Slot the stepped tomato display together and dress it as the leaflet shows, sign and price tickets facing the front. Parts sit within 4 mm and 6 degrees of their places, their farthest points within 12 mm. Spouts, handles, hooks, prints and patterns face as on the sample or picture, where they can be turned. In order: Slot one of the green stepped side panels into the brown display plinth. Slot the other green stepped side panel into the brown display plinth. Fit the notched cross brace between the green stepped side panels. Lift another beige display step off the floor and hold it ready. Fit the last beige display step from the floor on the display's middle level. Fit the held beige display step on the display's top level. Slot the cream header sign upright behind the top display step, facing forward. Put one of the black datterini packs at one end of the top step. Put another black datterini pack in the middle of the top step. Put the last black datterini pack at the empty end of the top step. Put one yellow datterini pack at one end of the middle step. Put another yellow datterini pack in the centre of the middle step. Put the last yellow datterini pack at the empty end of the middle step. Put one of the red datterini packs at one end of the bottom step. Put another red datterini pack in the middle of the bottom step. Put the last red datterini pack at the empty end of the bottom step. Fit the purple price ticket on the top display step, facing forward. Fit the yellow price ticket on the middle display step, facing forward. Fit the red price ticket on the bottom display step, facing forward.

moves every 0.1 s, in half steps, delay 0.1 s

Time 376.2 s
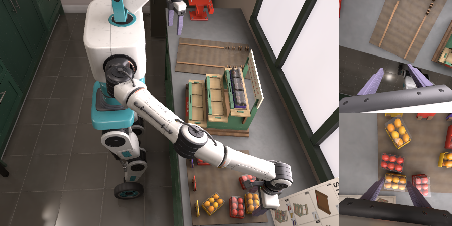C552 R594741324500600500507500600076e524654341 L517698549500600500546500411086e457646591

R500500500500500500497
hold
R500500500500500500497
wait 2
R500500500500500500496
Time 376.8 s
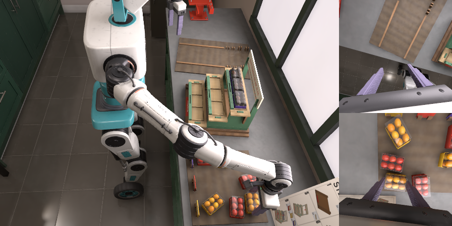C552 R594741324500600500507500600073e524654341 L517698549500600500546500411086e457646591

R500500500500500500508
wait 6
R500492500
R500484500e494482496
R498466504
R494446510
R482436524
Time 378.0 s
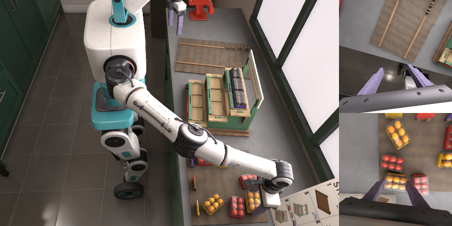C552 R594735325500600500506500600073e522649339 L517698549500600501546500411086e457647591

R468438540
R457450559
R447464575
R445474583
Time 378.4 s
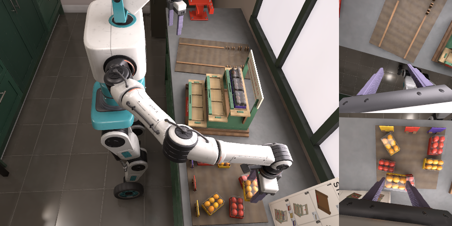C552 R586723335501600500507500600073e511642330 L517698549500600500546500411086e457647591

R445478589
R447478591
R451478593
R455478595
